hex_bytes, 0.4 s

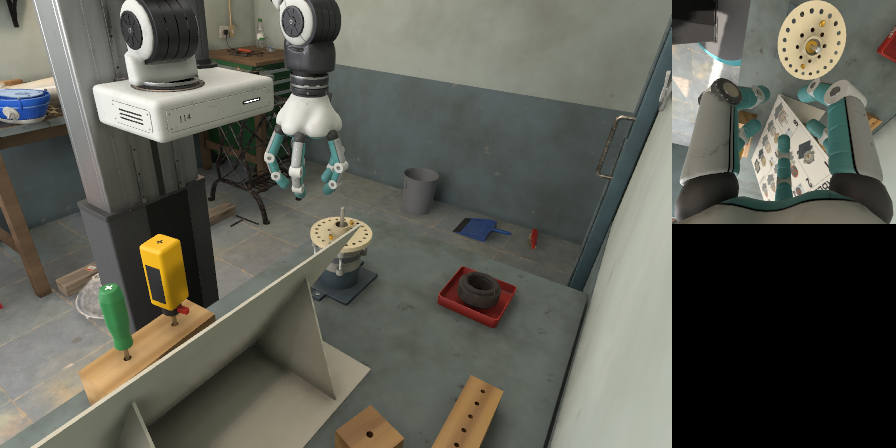R -36 304 680, 0 100 0, 37 1 -93, 63, tips 0 -40 147, 38 -12 147, 23 32 147, -23 32 146, -38 -12 147. Base. Camera 1408, 2 50 87, 100 -4 0

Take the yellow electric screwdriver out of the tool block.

3AE9576E880580C73E99B800800800800800800800800800800800800800800800800800800
